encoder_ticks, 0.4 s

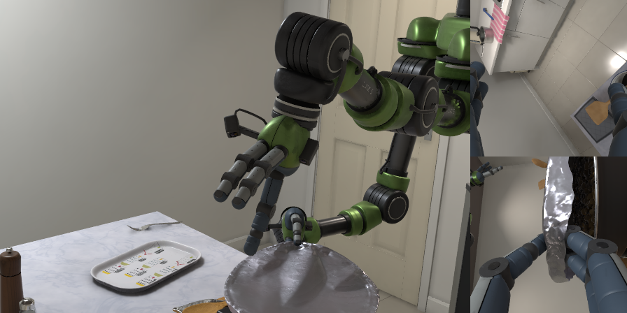R joints -33 6 83 135 -68 68, 423 232 196, -3 100 0, 0 0 -100, 0, tips 0 -6 146, 12 6 147, -12 6 148. L joints 57 92 23 9 -109 14, 536 896 498, 39 60 -70, -17 -70 -70, 126, tips 0 75 145, 12 -74 147, -12 -74 147. Torso joints 696. Camera 521 1624 776, 4 -96 -26, -100 -5 4
1671,2113,2997,3583,1280,2820,0,0,-6,146,12,6,147,-12,6,148,2698,3098,2315,2154,811,2205,126,0,75,145,12,-74,147,-12,-74,147,696

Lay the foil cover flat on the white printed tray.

1649,2124,3085,3554,1364,2882,0,0,7,141,12,-5,144,-12,-5,144,2699,3099,2314,2154,812,2205,126,0,75,145,12,-74,147,-12,-74,147,696
